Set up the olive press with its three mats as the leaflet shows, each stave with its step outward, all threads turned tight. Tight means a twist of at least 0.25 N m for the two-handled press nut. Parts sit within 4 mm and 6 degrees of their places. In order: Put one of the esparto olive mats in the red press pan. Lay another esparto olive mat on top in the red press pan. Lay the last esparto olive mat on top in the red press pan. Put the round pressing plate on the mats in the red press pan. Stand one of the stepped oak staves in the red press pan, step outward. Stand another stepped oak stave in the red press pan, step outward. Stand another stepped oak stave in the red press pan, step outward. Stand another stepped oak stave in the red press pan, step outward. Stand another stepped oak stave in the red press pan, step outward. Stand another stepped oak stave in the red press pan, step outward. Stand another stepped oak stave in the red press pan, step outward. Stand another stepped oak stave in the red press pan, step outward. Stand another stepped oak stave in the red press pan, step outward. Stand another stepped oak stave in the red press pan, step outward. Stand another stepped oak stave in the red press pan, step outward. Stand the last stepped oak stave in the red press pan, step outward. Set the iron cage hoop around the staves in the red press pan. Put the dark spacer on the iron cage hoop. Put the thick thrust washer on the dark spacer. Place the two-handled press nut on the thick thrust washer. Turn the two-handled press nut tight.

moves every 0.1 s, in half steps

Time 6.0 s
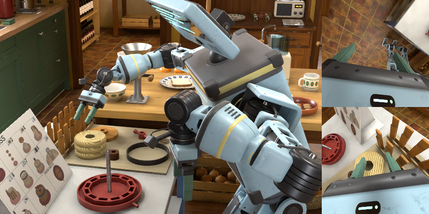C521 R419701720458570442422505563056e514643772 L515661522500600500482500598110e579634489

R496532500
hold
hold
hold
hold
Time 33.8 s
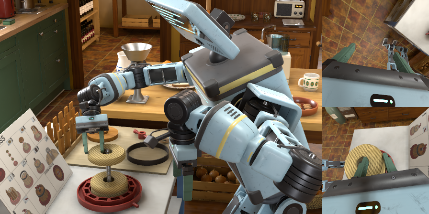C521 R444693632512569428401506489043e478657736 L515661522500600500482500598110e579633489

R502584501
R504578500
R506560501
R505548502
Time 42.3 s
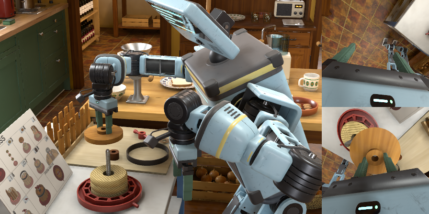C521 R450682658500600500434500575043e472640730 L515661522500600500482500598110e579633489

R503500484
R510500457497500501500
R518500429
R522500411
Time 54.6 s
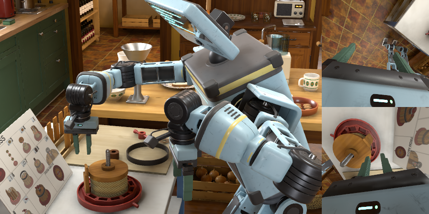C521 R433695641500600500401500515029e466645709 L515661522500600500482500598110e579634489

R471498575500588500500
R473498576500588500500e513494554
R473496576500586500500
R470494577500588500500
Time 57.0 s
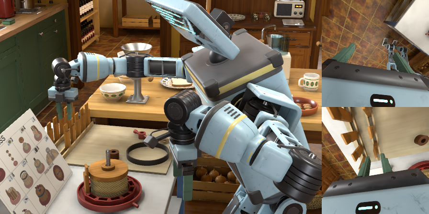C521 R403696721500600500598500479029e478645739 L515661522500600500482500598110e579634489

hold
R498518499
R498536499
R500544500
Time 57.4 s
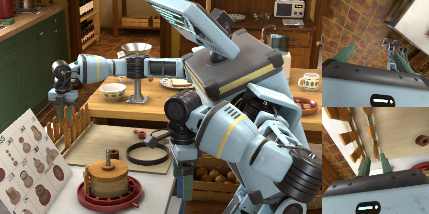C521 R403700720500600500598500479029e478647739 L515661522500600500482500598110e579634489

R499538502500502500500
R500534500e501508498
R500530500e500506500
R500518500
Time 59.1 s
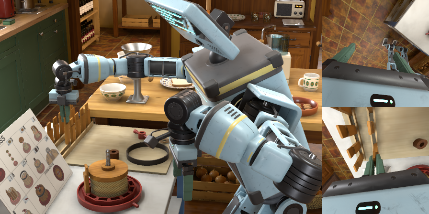C521 R405697716500600500600500495006e478645740 L515661522500600500482500598110e579634489

R529472425500418500500
R531474420500410500500
R532474418500410500500
R532474418500408500500
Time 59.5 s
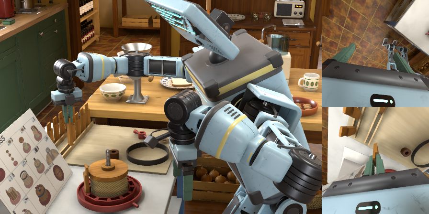C521 R411691700500600500583500556006e477644739 L515661522500600500482500598110e579634489

R531474420500410500500
R532474418500410500500
R532474418502410501500
R532476418500410500500e482484466
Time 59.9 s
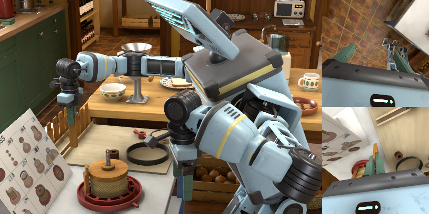C521 R418686682500600500530500596006e474642733 L515661522500600500482500598110e579634489

R531474420500410500500e483482464
R531474420500408500500e484484462
R532476418500408500500
R531474420500410500500
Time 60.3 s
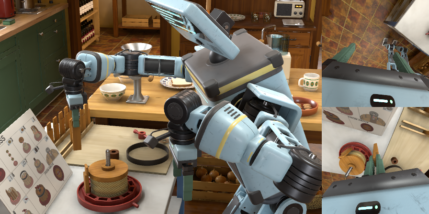C521 R424680665500600500464500593006e470639725 L515661522500600500482500598110e579634489

R532472418500408500500
R531474420500410500500
R530476423500414500500
R526480431500424500500
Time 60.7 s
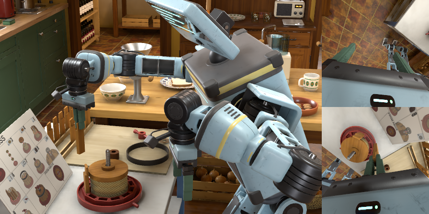C521 R431675648500600500414500551006e467636713 L515661522500600500482500598110e579634489

R523488442500436500500
R514526463500458500500
R507564484498478499500
R502588496498492499500
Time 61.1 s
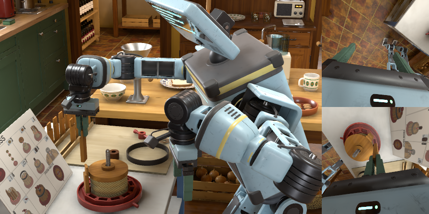C521 R435680639500600500402500519006e466638707 L515661522500600500482500598110e579634489

R500590500
R504578500
R507558499
R504530500
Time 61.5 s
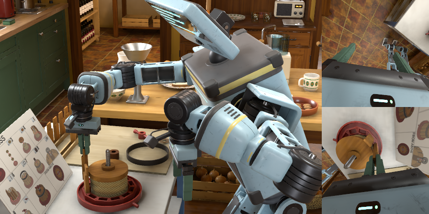C521 R435696639500600500402500518006e467646708 L515661522500600500482500598110e579634489

hold
hold
R500500500
R500502500
R503512499503500499500
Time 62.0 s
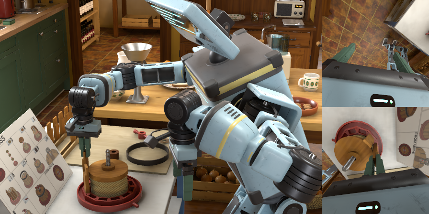C521 R435698639500600500402500518006e467647709 L515661522500600500482500598110e579634489

R503524499504500500500
R503528499
R501526498502500501500
R500530500
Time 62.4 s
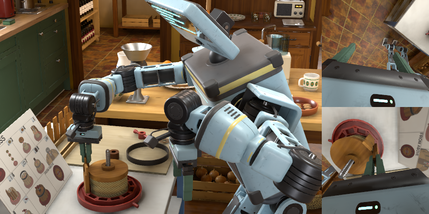C521 R436704638500600502402500518006e467649707 L515661522500600500482500598110e579634489

R500534500
R500524500
hold
hold
R500502500500500500513
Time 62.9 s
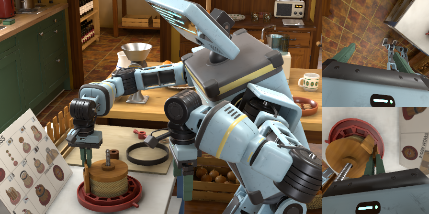C521 R436707639500600502402500518006e467652707 L515661522500600500482500598110e579634489

hold
hold
hold
R500484500
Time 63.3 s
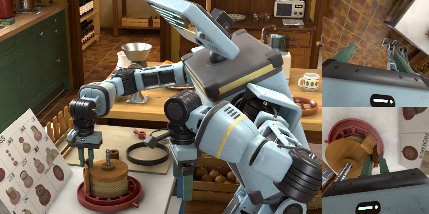C521 R436708638500600502402500518019e467652707 L515661522500600500482500598110e579634489

R500458500
R495440517500502500510
R487444544
R477460577
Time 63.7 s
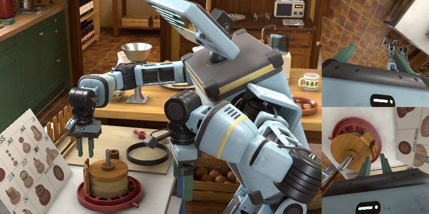C521 R435697643500600502402500519029e467647711 L515661522500600500482500598110e579634489

R468480602
R464492615498500499500
R463496617
R463494619500502500500
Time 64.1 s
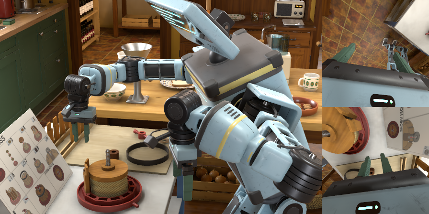C521 R428694666500600501402500519029e472645728 L515661522500600500482500598110e579634489

R464494620500502500500e531486568
R464496620
R463496617499502502500
R462494616
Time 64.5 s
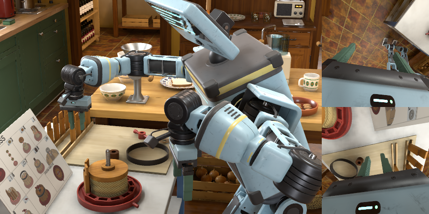C521 R420693692500600501402500520029e478643741 L515661522500600500482500598110e579634489

R463494617
R463494617
R463496619500502500500
R464496615
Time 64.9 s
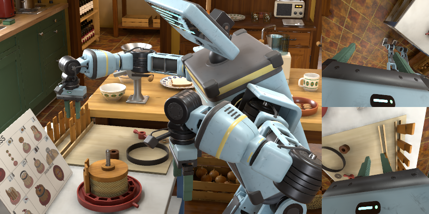C521 R412692717500600500402500521029e482642747 L515661522499600500482500598110e579634489

R468498606
R474508583
R483526547
R493530521
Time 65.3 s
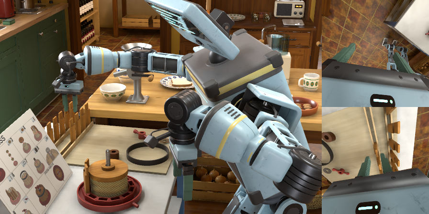C521 R407694735501600500402501521029e482642747 L515661522500600500482500598110e579634489

hold
hold
hold
hold
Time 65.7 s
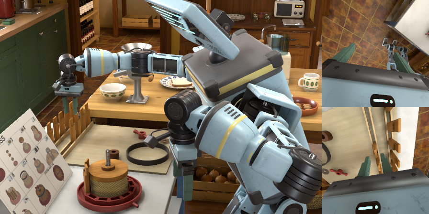C521 R407696736500600500402500521029e482643747 L515661522500600500482500598110e579634489

R497518501
R497536501499500502500
R500544500
R500538500
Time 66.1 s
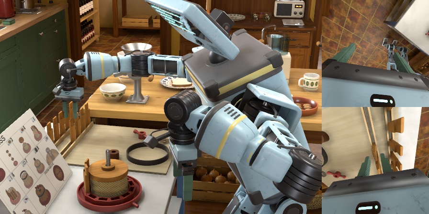C521 R407702736500600500402500521029e483645747 L515661522500600500482500598110e579634489

R500534500
R500530500
R500520500
hold
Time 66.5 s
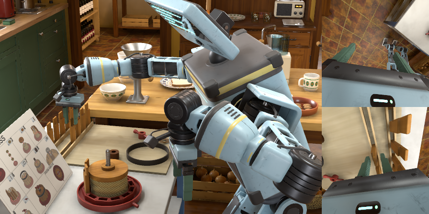C521 R407708736500600500402500521029e483648746 L515661522500600500482500598110e579634489

R500500500
R500498500500500500470
hold
hold
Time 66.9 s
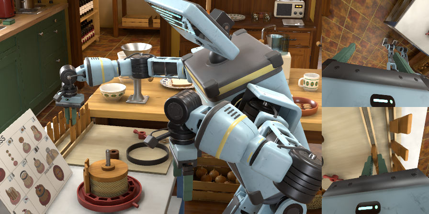C521 R407708736500600500402500521008e483648746 L515661522500600500482500598110e579634489

hold
hold
hold
R500472500
R502446496500498500500
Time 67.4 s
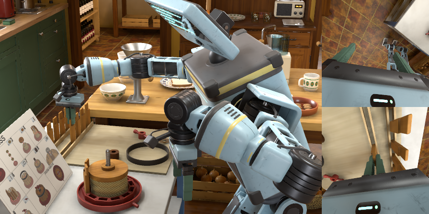C521 R407706736500600500402500521006e483647747 L515661522500600500482500598110e579634489

R508438477500480500500
R517450453500460500500
R527460429500438500500e505480509
R534468412500424500500
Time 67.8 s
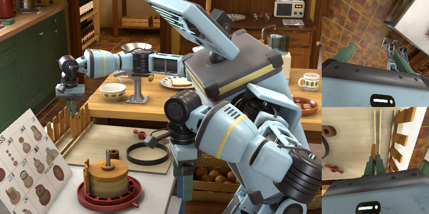C521 R410695727499600500400499494006e484642748 L515661522500600500482500598110e579634489

R538472403501416498500
R537472401501414498500
R537470401500414500500
R537470401500414500500
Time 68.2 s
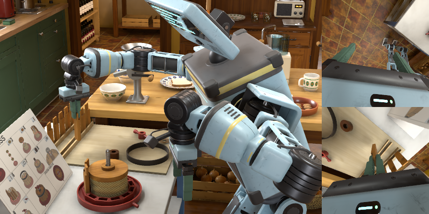C521 R418689706499600500424500436006e482641747 L515661522500600500482500598110e579634489

R537472401500414500500
R538472399500412500500
R539472401501414498500
R537470402501414498500e475482458
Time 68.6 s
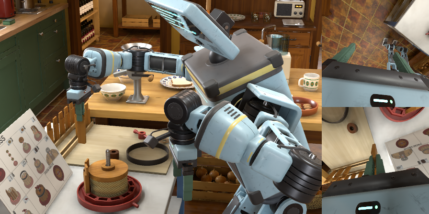C521 R426683684500600500478500403006e477639740 L515661522500600500482500598110e579634489

R537470401500414500500
R537470402500416500500
R537472402500414500500
R536472404500416500500
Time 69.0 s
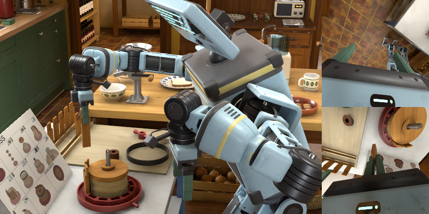C521 R434676663500600500541500409006e471635728 L515661522500600500482500598110e579634489

R532478418500430500500
R527492435500444500500
R514532463498466499500
R505570485498484499500
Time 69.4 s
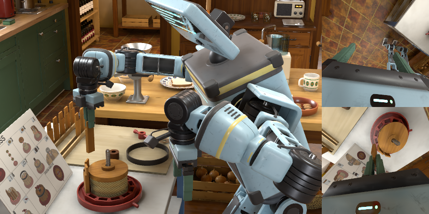C521 R439676649500600500575500433006e468635718 L515661522500600500482500598110e579634489

R502588496
R503586499
R503572499
R503554497
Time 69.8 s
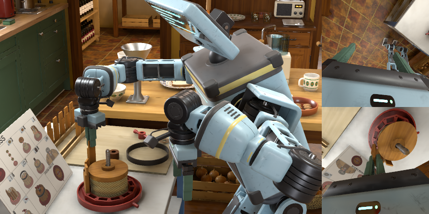C521 R439694648500600500576500435006e469644719 L515661522500600500482500598110e579634489

R503530499
hold
hold
hold
R503510497502500501500
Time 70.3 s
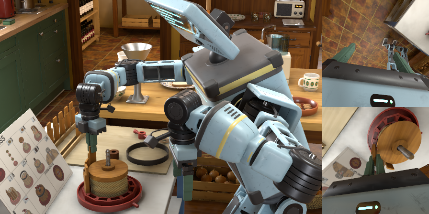C521 R440698648500600500576500435006e469646719 L515661522500600500482500598110e579634489

R504522495
R503528497503500499500
R502526501e499504497
R500530500
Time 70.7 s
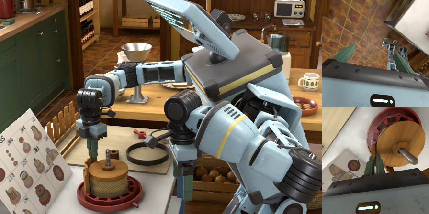C521 R440703648500600501576501435006e469648718 L515661522500600500482500598110e579634489

R500532500
R500522500
hold
R500500500
